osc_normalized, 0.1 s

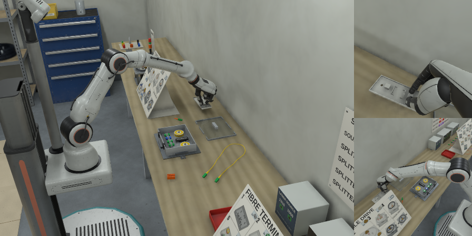R 772 301 60, 0 22 -98, 100 -2 0, 0, tips 21 51 177, 23 82 178, 10 64 89, -14 60 80, -31 59 72. Base. Camera 189 -1406 952, 21 85 -48, 97 -25 -4

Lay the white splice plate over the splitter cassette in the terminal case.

[-0.071, -0.105, 0.050, 0.004, 0.004, -0.001, 1.00, 0.000, 0.000, 0.000, 0.000, 0.000, 0.000, 0.000, 0.000, 0.009, 0.000, 0.000, 0.000, 0.000, 0.000, 0.000, 0.000, 0.000, 0.000]
